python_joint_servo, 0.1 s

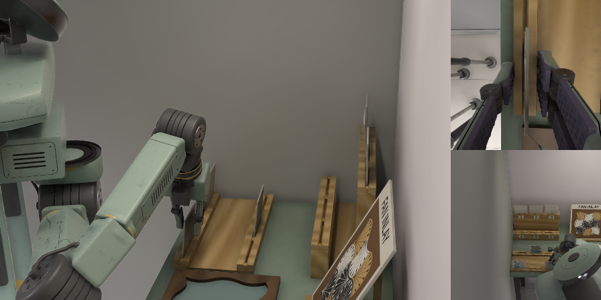R joints 96 90 -52 144 -47 90 -13, 449 -14 76, 7 40 -91, 94 -34 -8, 24. Torso joints 618. Base. Camera 307 -1325 733, 15 92 -36, 98 -17 -3
arm.servo_j([1.676, 1.565, -0.905, 2.513, -0.826, 1.567, -0.221])
arm.gripper.move(0.024)
torso.move(0.618)
base.move(0.000, 0.000, 0.000)

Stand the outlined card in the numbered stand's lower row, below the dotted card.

arm.gripper.move(0.000)
